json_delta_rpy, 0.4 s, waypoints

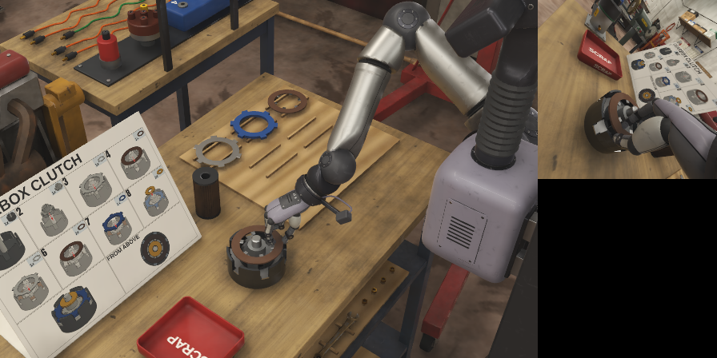R 378 123 913, 7 4 -100, 64 76 8, 4, tips 13 29 104, 13 52 105, 5 38 53, -8 36 47. Base. Camera -187 890 1938, 45 -59 -67, -79 -61 0

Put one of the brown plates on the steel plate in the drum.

{"arm": {"position": {"x": 0.0, "y": 0.3, "z": -1.2}, "grip": 0.09, "thumb": {"thumb_x": -0.2, "thumb_y": -2.7, "thumb_z": -0.1}, "index": {"index_x": -0.1, "index_y": 1.9, "index_z": 0.1}, "middle": {"middle_x": 0.0, "middle_y": 0.0, "middle_z": -0.1}, "ring": {"ring_x": 0.0, "ring_y": 0.0, "ring_z": -0.1}}, "base": {"forward": -0.2, "left": 0.0, "turn_left": 0.0}}
